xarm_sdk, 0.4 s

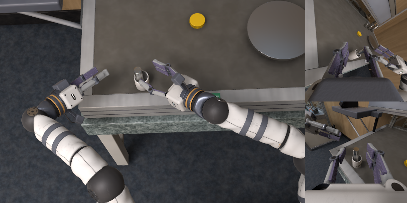R 556 201 158, 61 72 -34, 76 -65 0, 58. L 571 360 142, 67 -66 -33, -26 -63 73, 44. Camera 77 149 1247, 34 5 -94, -2 -100 -6
right.set_servo_cartesian([556.1, 201.1, 157.5, 179.8, -70.1, 49.9])
right.set_gripper_position(408)
left.set_servo_cartesian([570.7, 360.0, 142.1, 114.2, -36.6, 30.5])
left.set_gripper_position(311)

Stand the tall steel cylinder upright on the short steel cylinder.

finish()
